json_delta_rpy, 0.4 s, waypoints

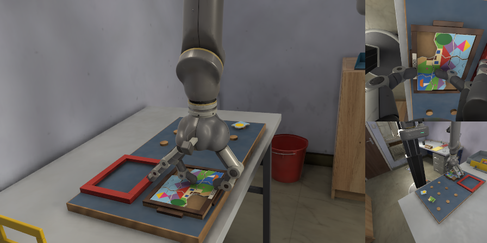R 406 294 801, 4 1 -100, 97 23 4, 39, tips 0 -33 158, 30 123 158, 0 30 160, -30 122 159. Base. Camera 37 768 1182, 62 -70 -35, -77 -63 -9

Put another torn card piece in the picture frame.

{"arm": {"position": {"x": 0.1, "y": 0.2, "z": 3.3}, "grip": 0.25, "thumb": {"thumb_x": 0.0, "thumb_y": 0.0, "thumb_z": 0.5}, "index": {"index_x": 0.0, "index_y": 1.8, "index_z": -1.7}, "middle": {"middle_x": 0.0, "middle_y": -0.4, "middle_z": -0.1}, "ring": {"ring_x": 0.0, "ring_y": 1.6, "ring_z": -1.4}}, "base": {"forward": 0.4, "left": 0.0, "turn_left": 0.0}}
